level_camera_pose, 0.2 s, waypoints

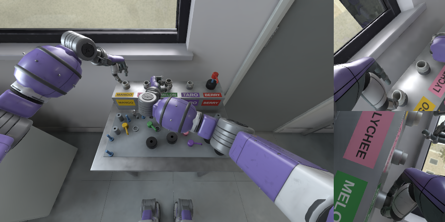R 3 414 461, 73 32 60, -63 -1 78, 13, tips 16 26 124, 16 63 126, 7 45 63, -10 43 56. L -215 374 465, 1 100 1, -35 1 -94, 22, tips 15 -21 124, 15 -73 126, 6 -43 74, -10 -40 66. Base. Head 0 55. Camera 546, 0 82 57, 100 0 0
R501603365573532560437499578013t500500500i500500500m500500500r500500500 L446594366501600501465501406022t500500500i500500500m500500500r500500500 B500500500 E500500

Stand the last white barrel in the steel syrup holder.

R501604365573532560437499578000t501509498i500491497 Lr500500499
